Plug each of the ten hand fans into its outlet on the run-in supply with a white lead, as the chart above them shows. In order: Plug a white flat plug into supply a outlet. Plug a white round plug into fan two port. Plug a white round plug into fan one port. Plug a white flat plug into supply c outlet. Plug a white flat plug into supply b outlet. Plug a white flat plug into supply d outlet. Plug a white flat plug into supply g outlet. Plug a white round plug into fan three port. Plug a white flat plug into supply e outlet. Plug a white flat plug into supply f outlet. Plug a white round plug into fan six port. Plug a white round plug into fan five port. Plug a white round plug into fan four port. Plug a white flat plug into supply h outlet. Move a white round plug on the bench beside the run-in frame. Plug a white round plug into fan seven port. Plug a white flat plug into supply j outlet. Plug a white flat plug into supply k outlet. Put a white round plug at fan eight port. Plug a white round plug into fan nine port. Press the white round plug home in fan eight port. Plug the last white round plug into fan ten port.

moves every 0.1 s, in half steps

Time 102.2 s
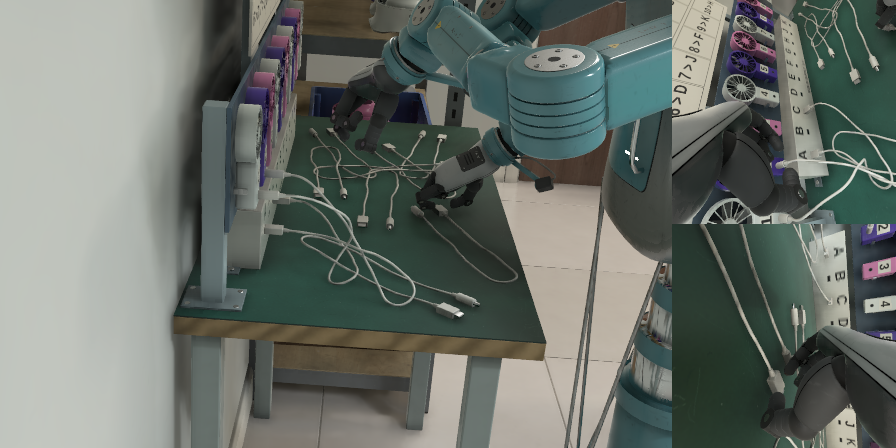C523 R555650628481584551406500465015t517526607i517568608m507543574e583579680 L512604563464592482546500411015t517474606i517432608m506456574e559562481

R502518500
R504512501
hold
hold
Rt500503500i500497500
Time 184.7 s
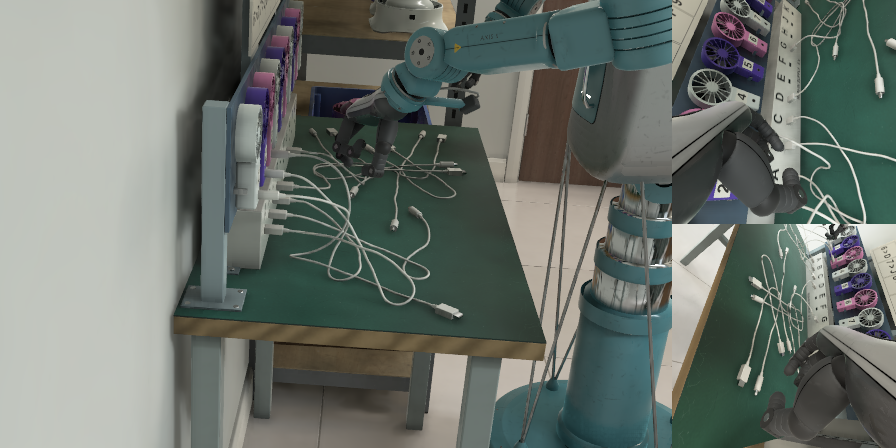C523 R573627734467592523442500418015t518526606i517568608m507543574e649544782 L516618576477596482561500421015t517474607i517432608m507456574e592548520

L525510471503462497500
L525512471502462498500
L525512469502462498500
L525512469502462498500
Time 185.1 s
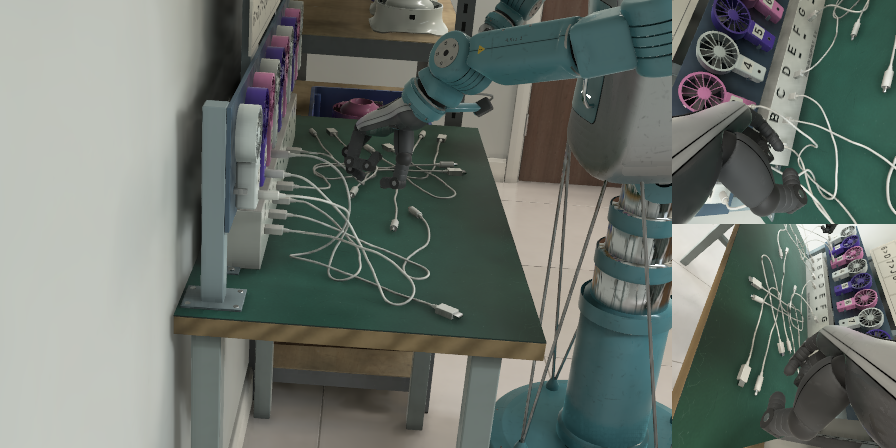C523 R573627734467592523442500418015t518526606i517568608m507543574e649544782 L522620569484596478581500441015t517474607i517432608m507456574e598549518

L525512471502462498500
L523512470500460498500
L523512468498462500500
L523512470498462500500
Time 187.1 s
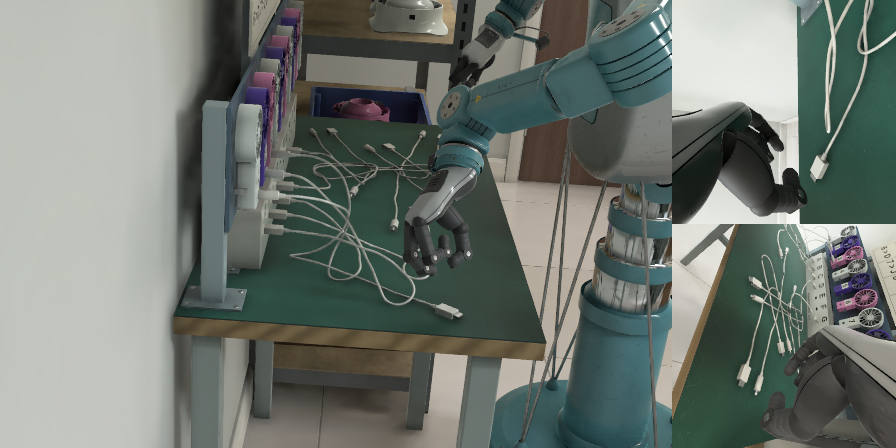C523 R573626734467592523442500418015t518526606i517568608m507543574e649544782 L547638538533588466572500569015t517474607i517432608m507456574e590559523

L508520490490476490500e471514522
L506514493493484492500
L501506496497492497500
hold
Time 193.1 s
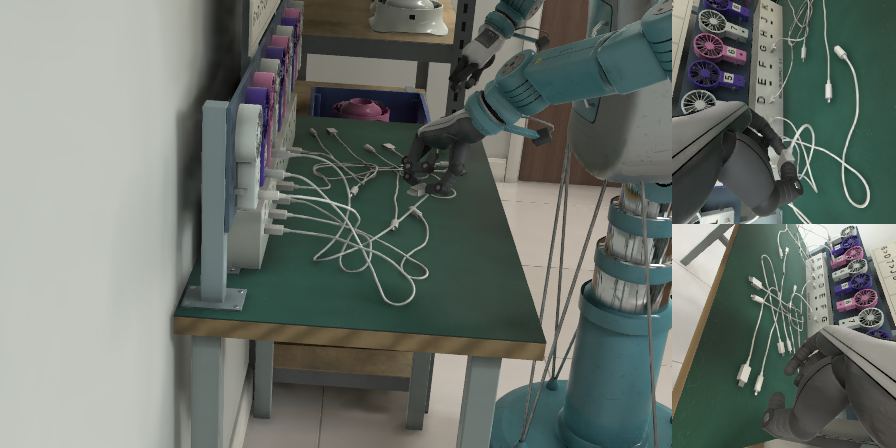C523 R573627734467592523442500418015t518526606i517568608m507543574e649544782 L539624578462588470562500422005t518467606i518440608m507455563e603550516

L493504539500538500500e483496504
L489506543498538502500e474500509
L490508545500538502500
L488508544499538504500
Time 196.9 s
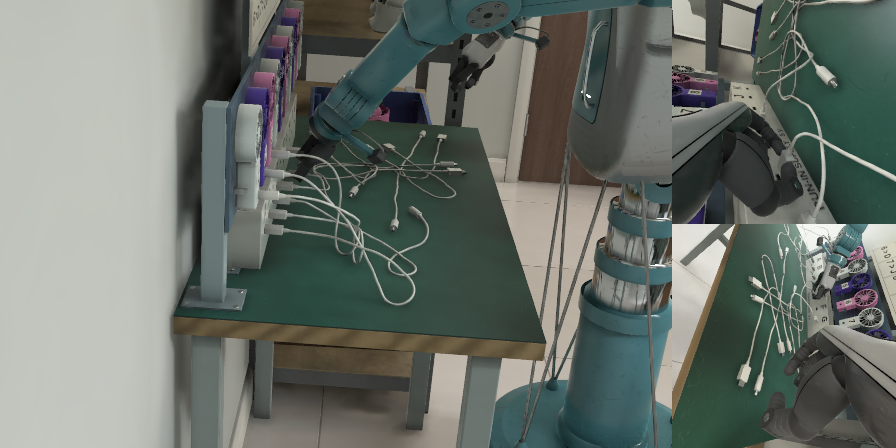C523 R573627734467592523442500418015t518526606i517568608m507543574e649544782 L493641634445583505491500400006t518468607i518440608m507454562e552550573

L490498498498502500500
L494500501
L495500503
L494500501
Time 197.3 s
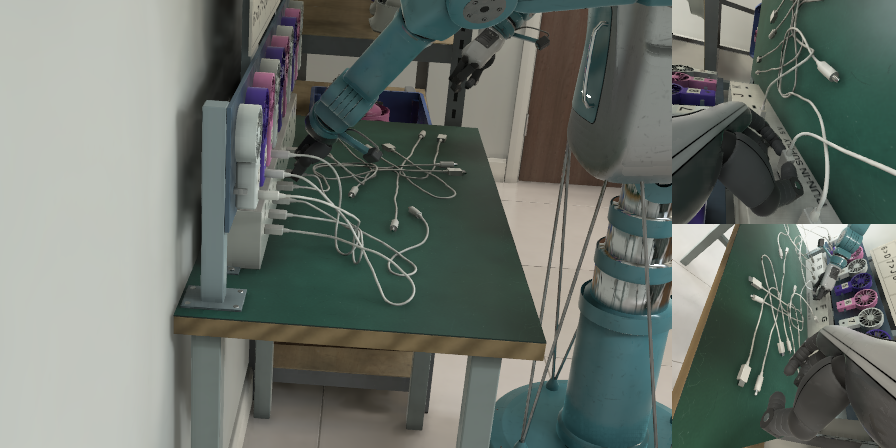C523 R573626734467592523442500418015t518526606i517568608m507543574e649544782 L492641634445584504491499400006t518468607i518440608m507454562e551549576

L490498498
L486498499t501489494i502511493e502504502
L484498500t501486493i503513492e501506504
L482500498t500484492i503515491
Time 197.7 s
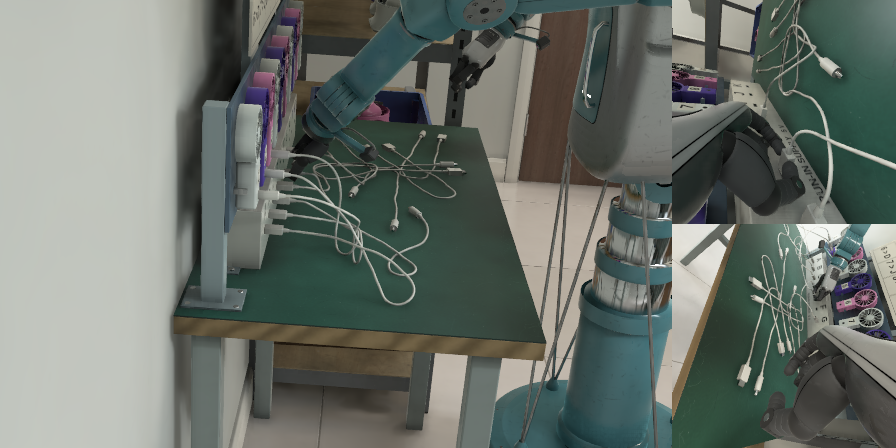C523 R573626734467592523442500418015t518526606i517568608m507543574e649544782 L490641634446584504491499400006t519468606i520440607m507454562e551549576

L482500496t500482490i504517490
L482500498t500480489i502518488
L480500500t501478487i503520486
Lt500478487
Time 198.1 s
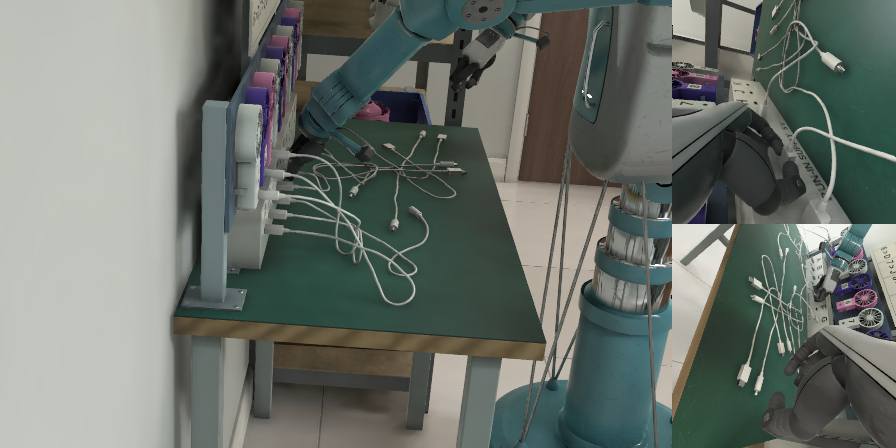C523 R573626734467592523442500418015t518526606i517568608m507543574e649544782 L489641634446584504490499400006t521468606i518440607m507454562e551550578

hold
L486500497i504520487
hold
Lt499483491i503516491
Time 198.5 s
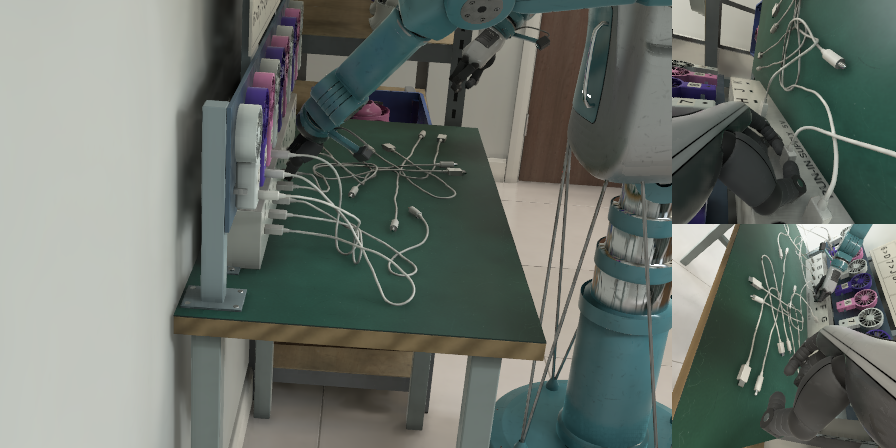C523 R573626734467592523442500418015t518526606i517568608m507543574e649544782 L488641634446584504491499400006t521468607i519440607m507454562e551550579

L496500499t500494497i501506497
L500500500t500501500i500499500
Lt500502500e502506490
L502502500t500503501i500498500
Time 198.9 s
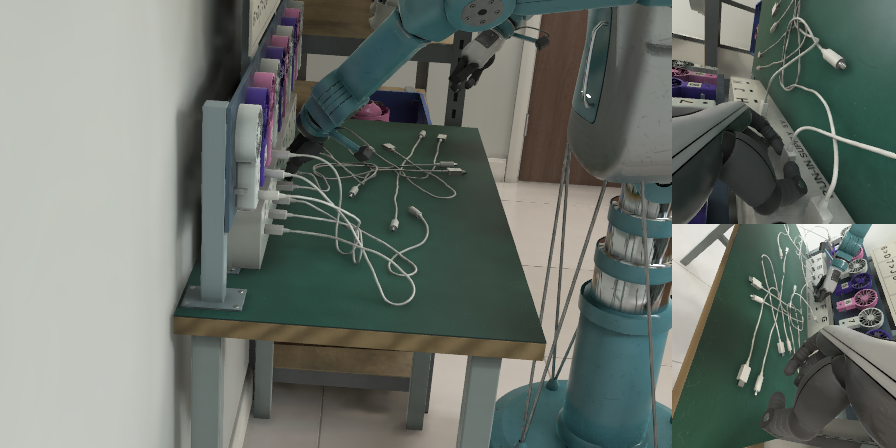C523 R573626734467592523442500418015t518526606i517568608m507543574e649544782 L488641634445584504491499400008t521469607i519439607m507454562e551550578

L513504499502498500500t500503500i500497500
L523504499502494498500t499503500i499497500
L527504498502492498500i499497500m500501502
L525502499502494500500t498500500m500502506
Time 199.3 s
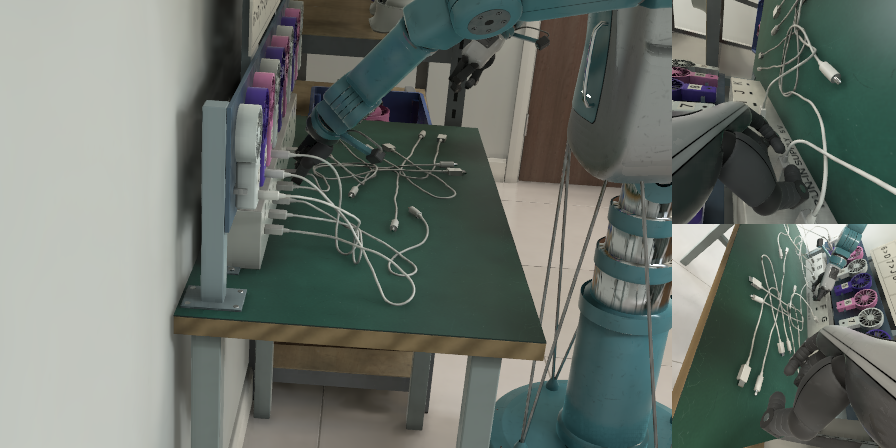C523 R573626734467592523442500418015t518526606i517568608m507543574e649544782 L493642634446584503495500400012t520472607i518436607m507455563e552552572

L515502499t498500500m500502507
Lm500502508
Li500499501m500500506
Lt499497500i500502501m500500505
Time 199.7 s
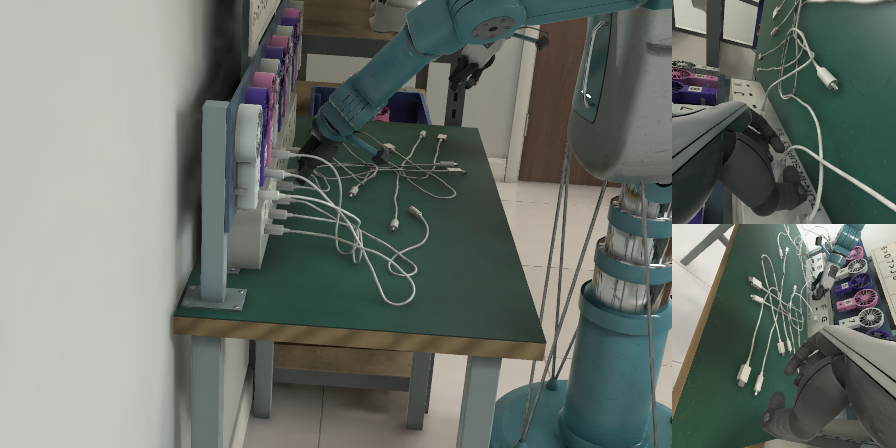C523 R573627734467592523442500418015t518526606i517568608m507543574e649544782 L494642634445584503496500400011t518472607i518435608m507457572e553553570

Lt499495500i500504501
Lt499495500i500505500
Li501505500
Lt500498500i501505500
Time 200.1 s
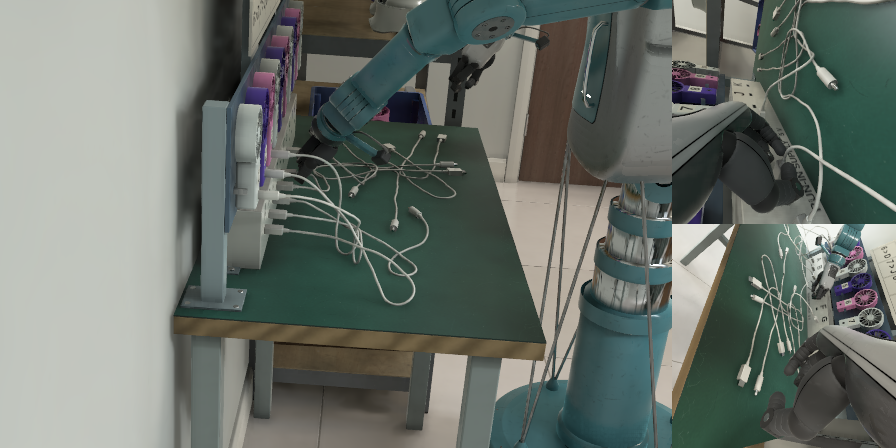C523 R573627734467592523442500418015t518526606i517568608m507543574e649544782 L494642634445584503496501400004t517467607i518440608m507457574e553553570

Lt500498500
Lt500498500
Lt500497500
Lt500499498i500502498m500500499
Lt500500499i499500500m499500500
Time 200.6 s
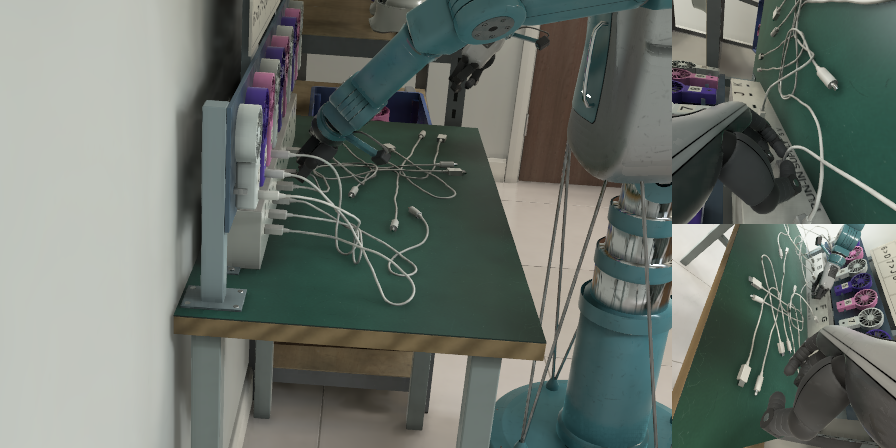C523 R573626734467592523442500418015t518526606i517568608m507543574e649544782 L494642634445584503496501400000t517464606i519444607m507457574e553553570

Lt500499500
Li500499501
L498502498
L495502497
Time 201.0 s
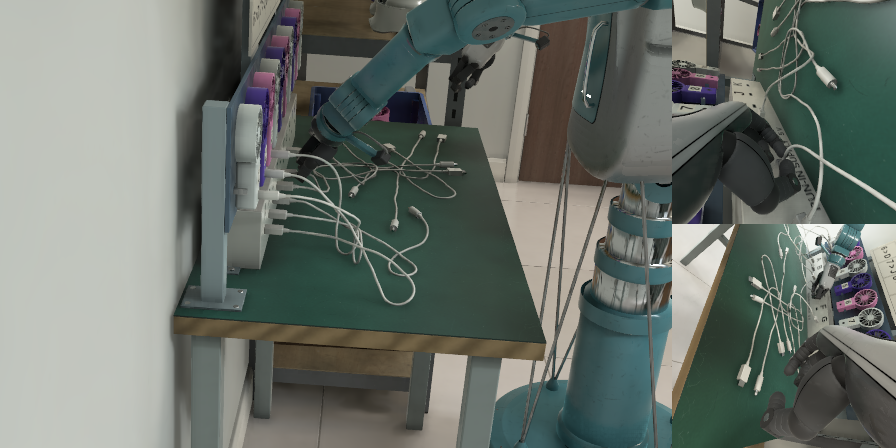C523 R573626734467592523442500418015t518526606i517568608m507543574e649544782 L494642634445584503496501400000t517463607i519443608m506457574e553553570

L492500498
L492498500
L489496502
L487496501
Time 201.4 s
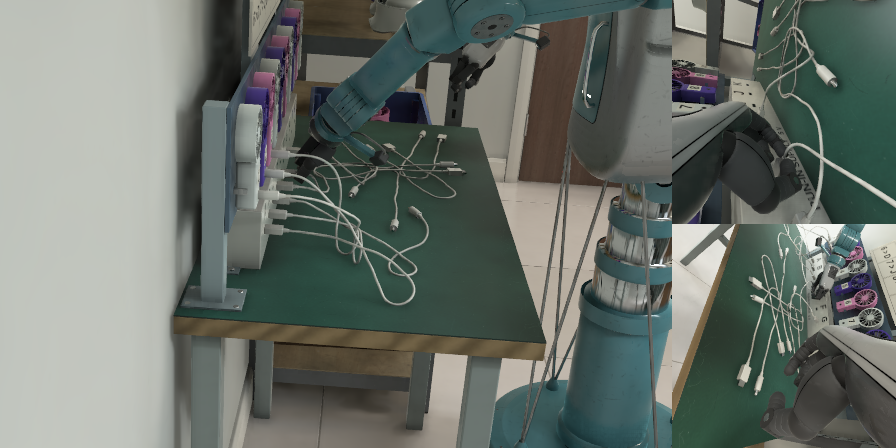C523 R573626734467592523442500418015t518526606i517568608m507543574e649544782 L493642634446584503495501400000t519463606i519443608m506457574e553553571

L486496499i499499500
L486498497
Lt498500500
L486496499
Lt497500500
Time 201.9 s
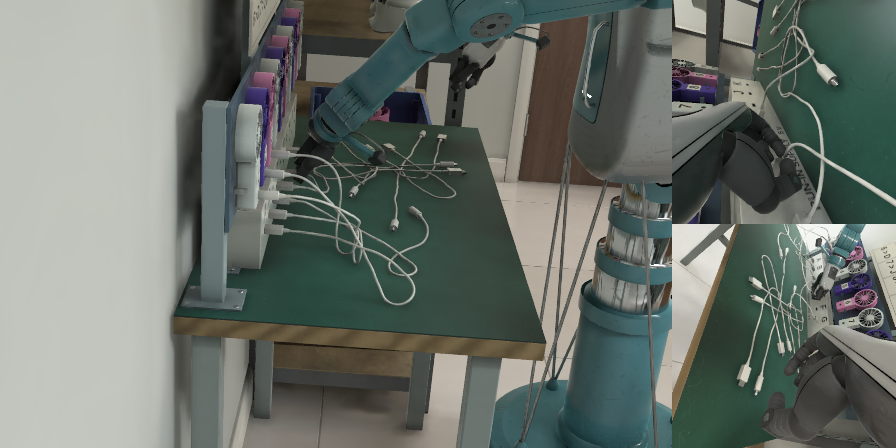C523 R573626734467592523442500418015t518526606i517568608m507543574e649544782 L493642634446584503495501400000t519463606i519443607m506457574e553553572

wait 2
L488496497t497507500i498491501
L490498498t496513501i497485501
L494498499t496515502i497483501
L500498498t496514502
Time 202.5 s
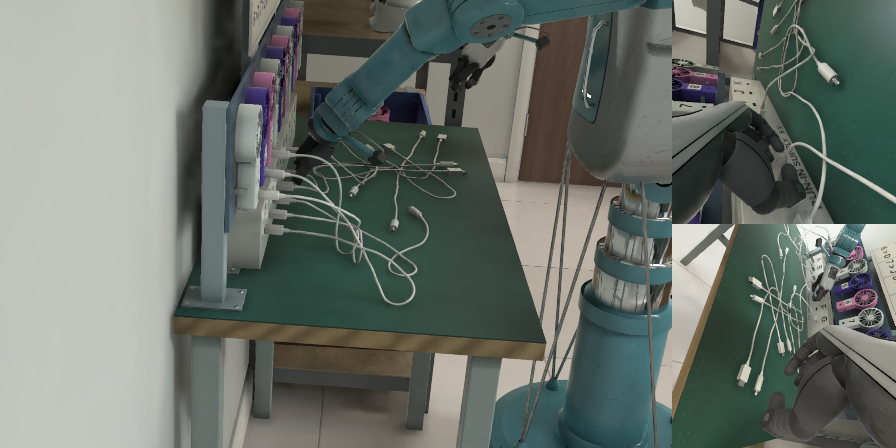C523 R573626734467592523442500418015t518526606i517568608m507543574e649544782 L492642634445583503496501400014t517473607i517431608m506457574e553553571

L512492501t499504500i500499500
L521484498t501500499i501504500
L531476497500498500500t502497499i501505500
L540470494498494498500i500502500
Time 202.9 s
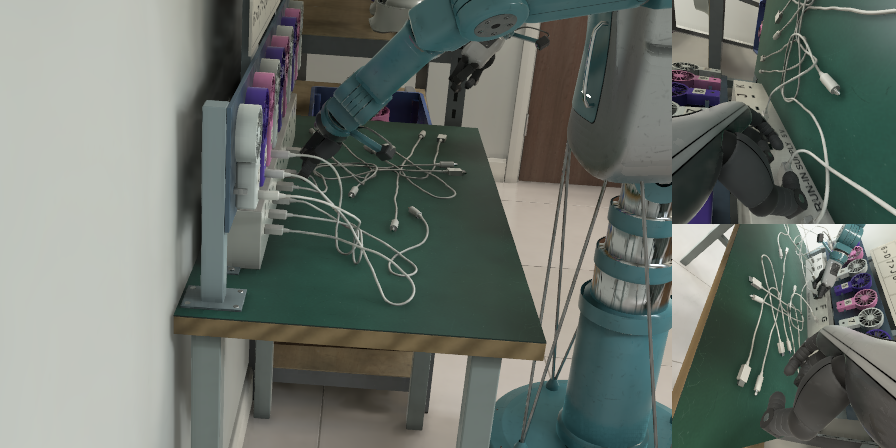C523 R573627734467592523442500418015t518526606i517568608m507543574e649544782 L496639634445584502496500400018t516477606i517430608m506457574e554551566

L540456484499488496500t501496500i500504500
L536444475502480492500
L532434466502472490500
L529428461501468488500t500501499i500502499
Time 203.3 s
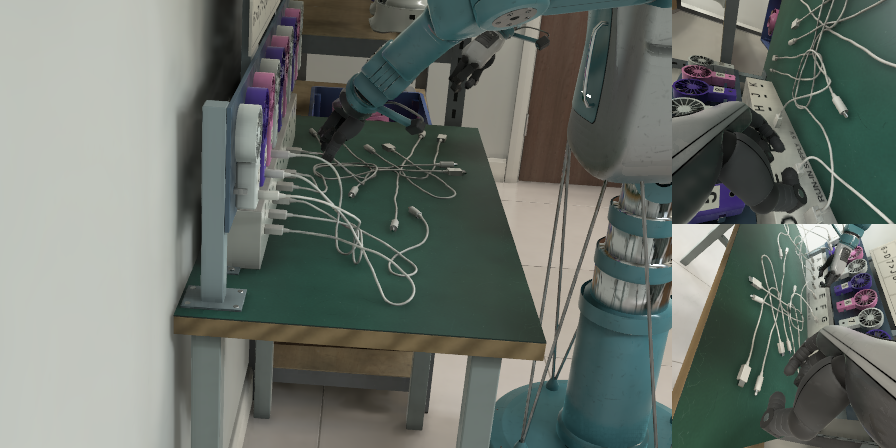C523 R573627734467592523442500418015t518526606i517568608m507543574e649544782 L504630630448586496508501400013t517474606i517433608m506457574e558545555

L527426461501468488500t500496498i501506497m501500498
L527428461503468488500t500498500i500501500m500499500
L527430461502468490500t500498499i500504499m500499499
L525432462502468490500t500501501i499497501m500500501
